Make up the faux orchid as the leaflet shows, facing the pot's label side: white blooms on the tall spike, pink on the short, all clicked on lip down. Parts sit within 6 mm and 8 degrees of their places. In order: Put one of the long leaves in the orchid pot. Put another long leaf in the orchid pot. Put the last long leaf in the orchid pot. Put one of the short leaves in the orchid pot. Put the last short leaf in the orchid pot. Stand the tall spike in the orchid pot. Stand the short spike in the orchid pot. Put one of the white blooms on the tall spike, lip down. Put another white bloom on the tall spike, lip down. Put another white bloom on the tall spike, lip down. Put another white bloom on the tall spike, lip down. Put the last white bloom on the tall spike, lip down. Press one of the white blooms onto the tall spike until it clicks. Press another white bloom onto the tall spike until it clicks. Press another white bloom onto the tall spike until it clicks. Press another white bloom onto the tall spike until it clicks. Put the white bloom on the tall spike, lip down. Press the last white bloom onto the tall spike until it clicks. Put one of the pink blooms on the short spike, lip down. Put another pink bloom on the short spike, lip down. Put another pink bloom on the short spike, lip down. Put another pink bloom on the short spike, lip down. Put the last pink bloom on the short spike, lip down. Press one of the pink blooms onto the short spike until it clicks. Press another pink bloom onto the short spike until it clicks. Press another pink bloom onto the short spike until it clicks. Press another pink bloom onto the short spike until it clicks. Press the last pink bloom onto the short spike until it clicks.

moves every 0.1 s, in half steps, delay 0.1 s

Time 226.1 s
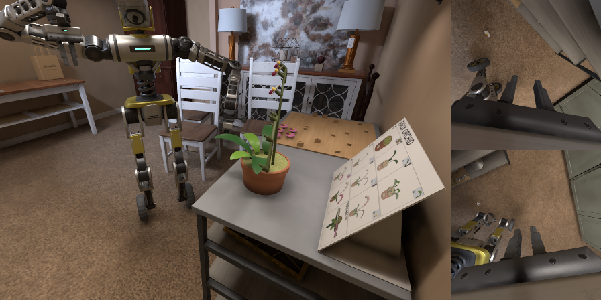C528 R351526470505599487437493422019e282493495 L501635506489598484492483402034e512545577

L503600568502516490500e475544527
L500596574502518492500e475542529
L499588580504518493500e474538533
L495582585504516493500e474534535
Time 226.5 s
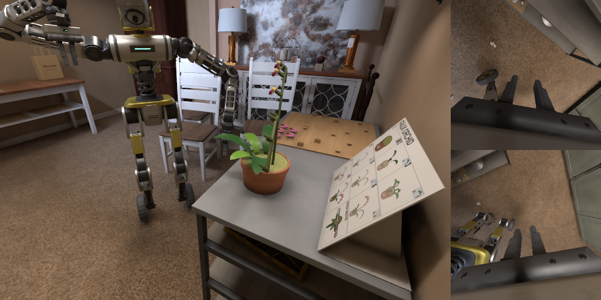C528 R351526470505599487437493422019e282493495 L502656522493599487478486403034e507554583

L492574588504516493500e474528535
L490566590506516493500e474526535
L490560590508514494500e474522535
L490552588506514493500e476518534
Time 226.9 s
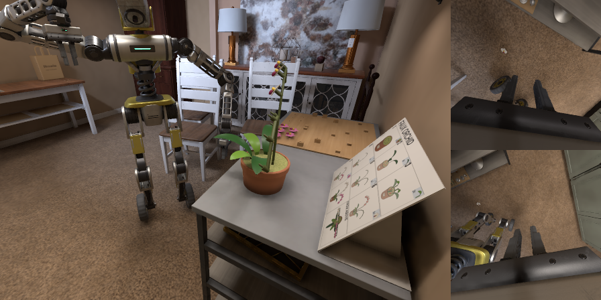C528 R351526470505599487437493422019e282493495 L500671541496600492467491406034e501560590

L491544584505514495500e478514532
L488538579507512497500e479512530
L490532572507512497500e482510527
L491526566505510497500e485508523
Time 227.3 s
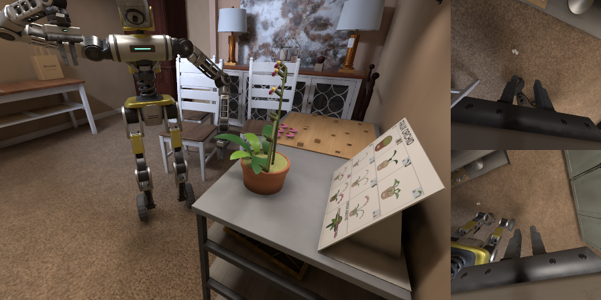C528 R351527470505599487437493422019e282493495 L498680560499600497456497410034e497562597

L491522557505508497500e485506521
L491516549504506499500e488504518
L494512536502506498500e491502512
L496508526502504498500e494502509
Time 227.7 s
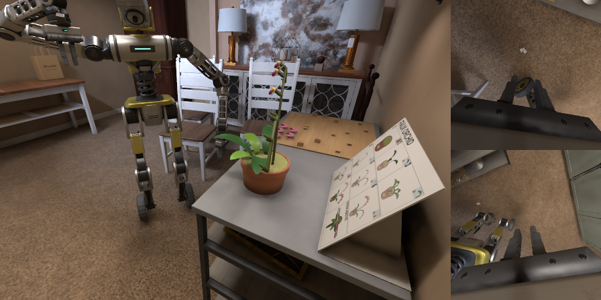C528 R351526470505599487437493422019e282493495 L497683568500600499453499412034e495563600

L496504516e495502505
hold
L500500502
hold
L500500500
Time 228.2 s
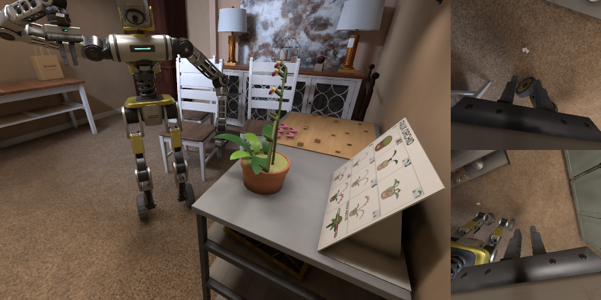C528 R351526470505599487437493422019e282493495 L496684570500600500452500412034e494563601

hold
hold
hold
L500500498
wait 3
R500502500 L500502500
R500508500e500510500 L500508500e502508500
R500520500e500520500 L500518500e502520500
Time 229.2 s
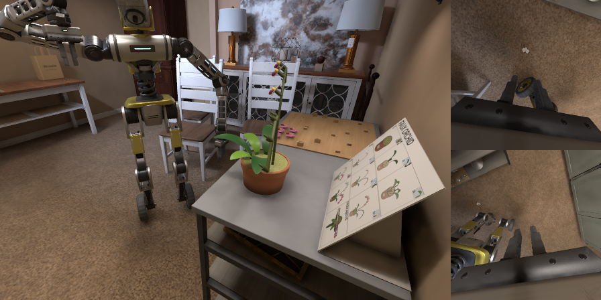C528 R351527470505599487437493422019e281494495 L496684570500600500452500412034e494564601

R500530500e500530500 L500530500e502530500
R500538500e500538500 L502538500e500538500
R500546500e500544500 L500548500e497546497
R500552500e498548500 L500552500e495550495
